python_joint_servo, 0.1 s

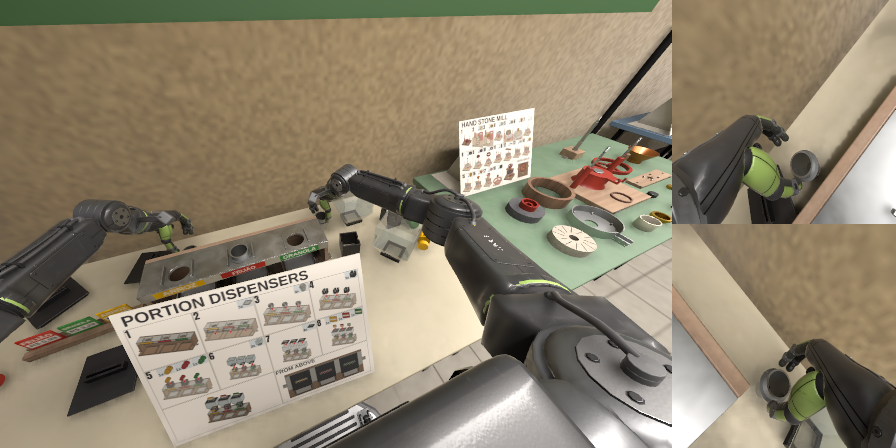R joints 70 29 -77 56 69 -46 8, 676 -199 68, 0 -1 -100, 94 35 0, 54, tips 15 12 124, 24 81 125, 6 81 125, -10 40 66, -21 39 60. L joints 72 34 -74 59 72 -51 4, 675 236 110, 0 1 -100, -94 34 0, 59, tips 15 -10 125, 24 -84 125, 6 -84 126, -10 -40 66, -22 -39 60. Torso joints 403. Base. Head -21 45. Camera 101 -30 615, 66 -26 -71, -37 -93 0
right.servo_j([1.224, 0.511, -1.346, 0.980, 1.203, -0.802, 0.136])
right.gripper.move(0.054)
right.move_thumb(0.015, 0.012, 0.124)
right.move_index(0.024, 0.081, 0.125)
right.move_middle(0.006, 0.081, 0.125)
right.move_ring(-0.010, 0.040, 0.066)
right.move_little(-0.021, 0.039, 0.060)
left.servo_j([1.263, 0.600, -1.285, 1.036, 1.249, -0.888, 0.072])
left.gripper.move(0.059)
left.move_thumb(0.015, -0.010, 0.125)
left.move_index(0.024, -0.084, 0.125)
left.move_middle(0.006, -0.084, 0.126)
left.move_ring(-0.010, -0.040, 0.066)
left.move_little(-0.022, -0.039, 0.060)
torso.move(0.403)
base.move(0.000, 0.000, 0.000)
head.move(-0.375, 0.782)

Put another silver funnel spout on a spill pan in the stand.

right.servo_j([1.212, 0.507, -1.345, 0.971, 1.197, -0.788, 0.133])
right.gripper.move(0.046)
right.move_thumb(0.015, 0.017, 0.124)
right.move_index(0.024, 0.076, 0.125)
right.move_middle(0.006, 0.076, 0.125)
left.servo_j([1.263, 0.601, -1.284, 1.037, 1.249, -0.888, 0.072])
left.move_middle(0.006, -0.085, 0.126)
left.move_ring(-0.010, -0.040, 0.065)
left.move_little(-0.021, -0.039, 0.059)
